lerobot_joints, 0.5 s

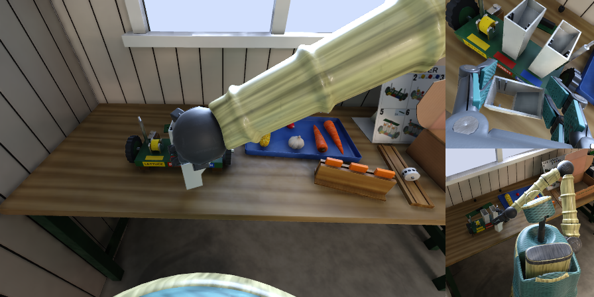R joints 135 7 76 132 72 53 99, 451 249 137, 51 43 -74, 65 -76 2, 76. Torso joints 420. Base. Camera 127 31 496, 69 28 -67, 38 -93 0
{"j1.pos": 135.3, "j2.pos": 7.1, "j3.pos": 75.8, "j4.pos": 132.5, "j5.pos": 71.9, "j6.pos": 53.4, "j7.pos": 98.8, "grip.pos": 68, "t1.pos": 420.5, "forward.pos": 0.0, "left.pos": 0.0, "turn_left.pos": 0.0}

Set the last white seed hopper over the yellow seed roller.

{"j1.pos": 130.1, "j2.pos": 6.1, "j3.pos": 83.4, "j4.pos": 117.2, "j5.pos": 99.9, "j6.pos": 43.3, "j7.pos": 46.7, "grip.pos": 62, "t1.pos": 419.4, "forward.pos": -0.1, "left.pos": 0.0, "turn_left.pos": 0.0}
